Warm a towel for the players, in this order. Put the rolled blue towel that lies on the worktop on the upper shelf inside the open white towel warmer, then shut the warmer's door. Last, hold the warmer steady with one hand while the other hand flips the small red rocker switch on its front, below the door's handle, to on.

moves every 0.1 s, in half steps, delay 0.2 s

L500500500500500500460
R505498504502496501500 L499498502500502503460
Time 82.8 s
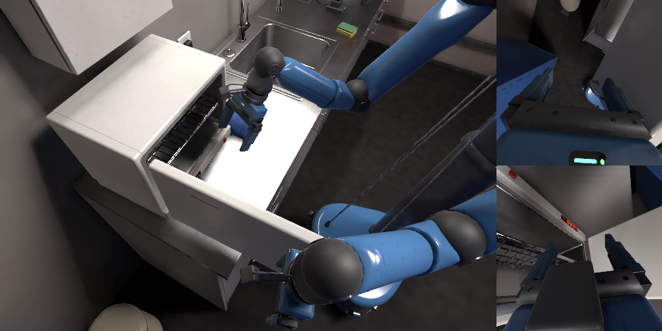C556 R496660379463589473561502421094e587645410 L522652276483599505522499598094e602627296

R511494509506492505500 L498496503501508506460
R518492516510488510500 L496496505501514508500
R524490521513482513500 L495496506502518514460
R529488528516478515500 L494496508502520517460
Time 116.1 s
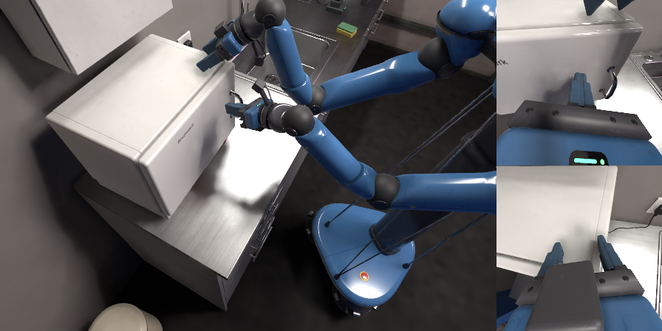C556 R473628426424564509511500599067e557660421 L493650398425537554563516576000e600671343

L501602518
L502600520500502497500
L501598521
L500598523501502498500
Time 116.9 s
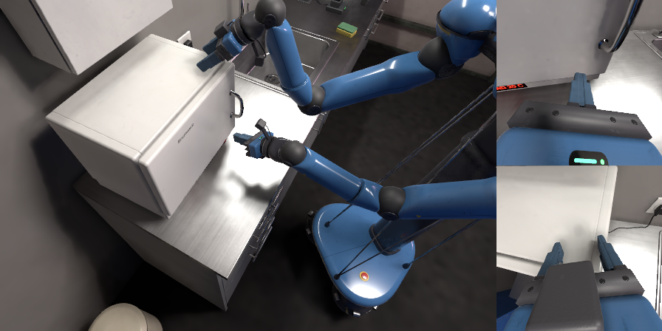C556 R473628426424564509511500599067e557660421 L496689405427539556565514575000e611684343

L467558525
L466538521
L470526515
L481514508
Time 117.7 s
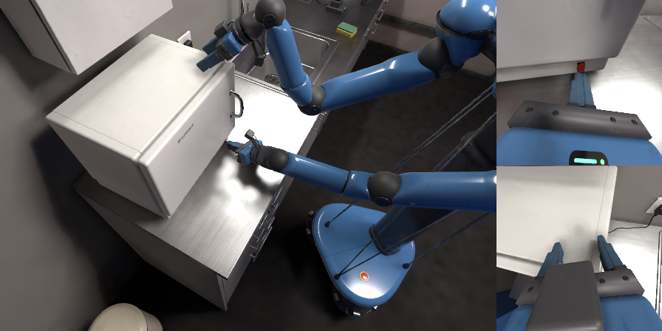C556 R473628426424564509512500599067e557660421 L490710413428540557565513574000e603673348

L496504502
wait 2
L491506505
L484506508
L482504506
L486504505
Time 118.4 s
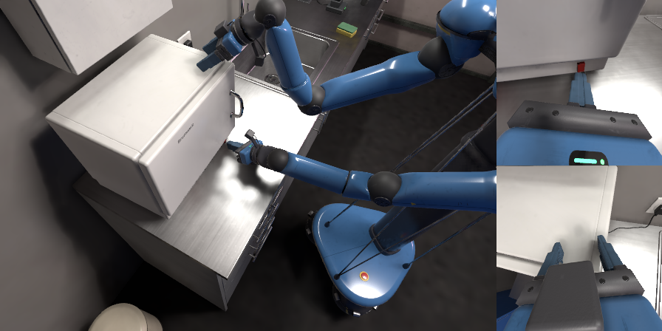C556 R473628426424564509511500599067e557660421 L490710414428540557566513574000e603672348

L488504503
L488504506
L488504506
L487502507
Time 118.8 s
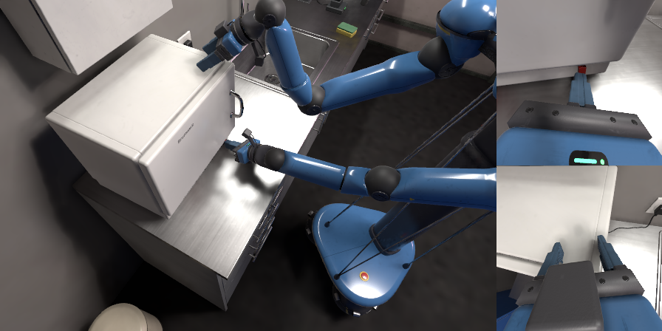C556 R473628426424564509511500599067e557660421 L488711414428540557566513574000e600668350

L484502508
L483502509
R486530505
R489530504 L491500508
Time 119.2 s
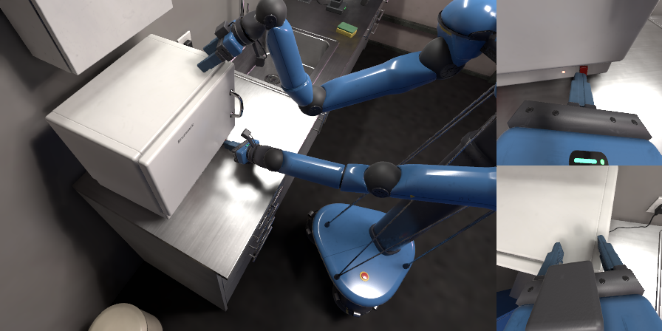C556 R473628425424564509511500599067e557660421 L487711414428540557566513574000e597663351

L502500504
L514500498
R490530503 L524500488501500498500
L531488483
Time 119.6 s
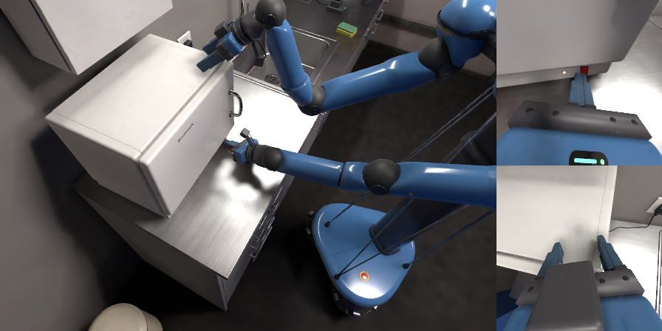C556 R473628426424564509512500599067e557660421 L486710415428540557566513574000e598664351

R492530501 L529484482
L524486486
L511492493
R490530503 L500500500
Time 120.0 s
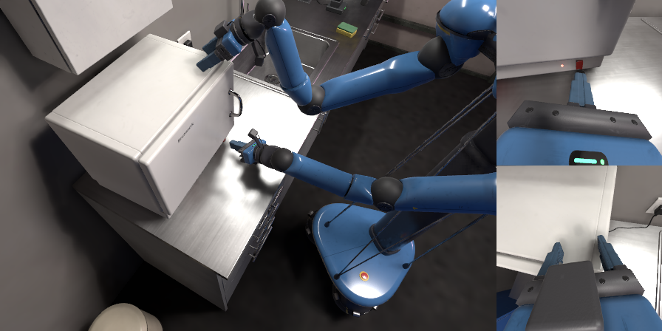C556 R473629426424564509511500599067e557660421 L494708412428540557566512574000e608679346

hold
L494504501
R492530501501500493526 L494502501500500500540
R494510501500500497500 L502492494500500500540
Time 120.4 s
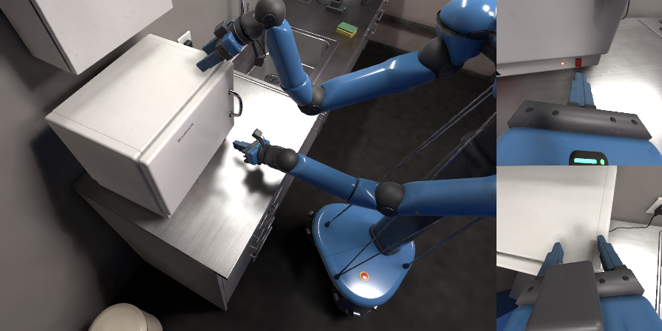C556 R473628426424564509511500599067e557660421 L496706411428540557566512574000e610682345

R497484500501500506500 L515478484500500500540
R517456498503500515500 L527464473498500499540
R549438493504500524500 L537452466500500500540
R570442491503500525500 L543446465500500500540
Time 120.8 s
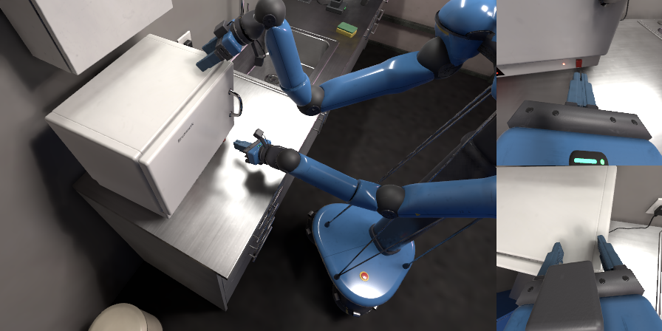C556 R472628426423563509511500599073e557660421 L497704409428540557566512574009e613685343

R575454492503500525500 L541450466500500500540
R562470495502500520500 L529462472500500500540
R542482498502500514500 L519476482500500500527
R521490499501500508500 L507486491
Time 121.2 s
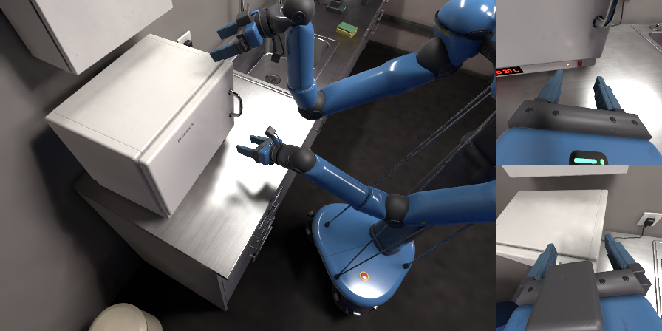C556 R485615424412547510511500599093e560664419 L506693401428540557565512575067e619691339

R507498501
hold
hold
hold
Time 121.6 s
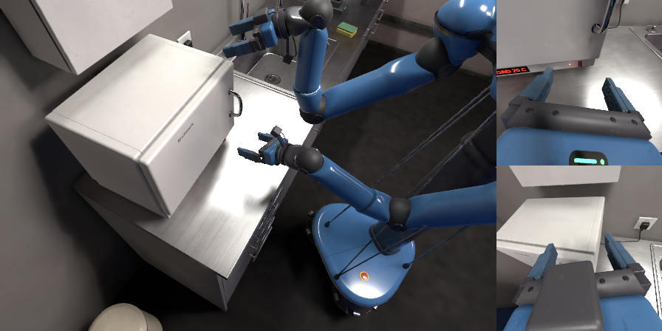C556 R491613424409540511511500599093e562667419 L508689398428540557565512575094e621692338

hold
L503500500
L506498499
L506496499
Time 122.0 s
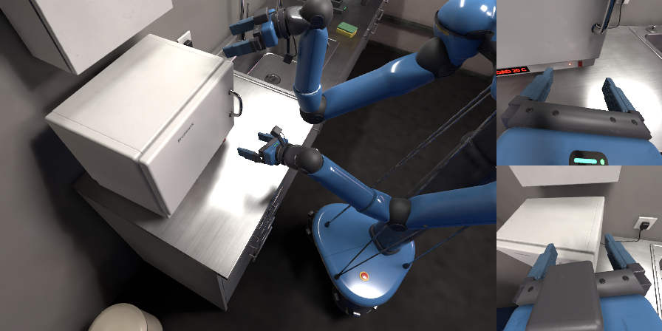C556 R491613424409540511511500599093e562667419 L508689398428540557565512575094e621692338

hold
hold
hold
hold
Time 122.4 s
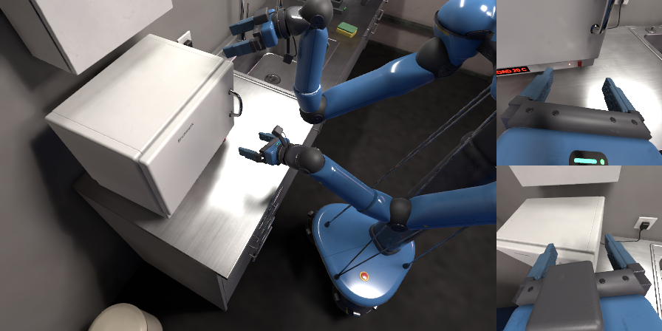C556 R492613424409540511511500599093e562667419 L509688398428540557565512575094e621693338

hold
hold
hold
hold
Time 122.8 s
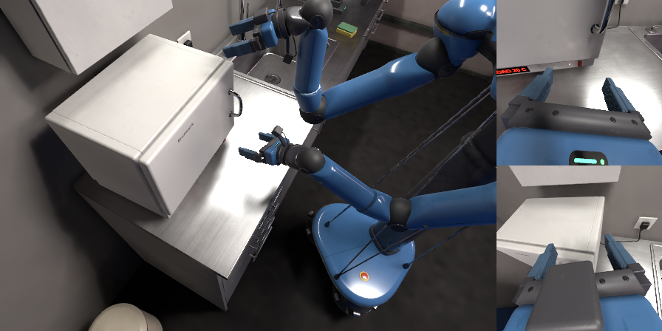C556 R491613424409540511511500599093e562667419 L509689398428540557565512575094e621693338

hold
hold
hold
hold
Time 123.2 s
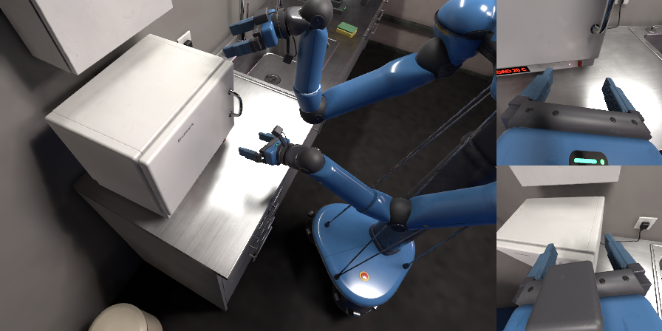C556 R491613424409540511511500599093e562667419 L509689398428540557565512575094e621693338

done
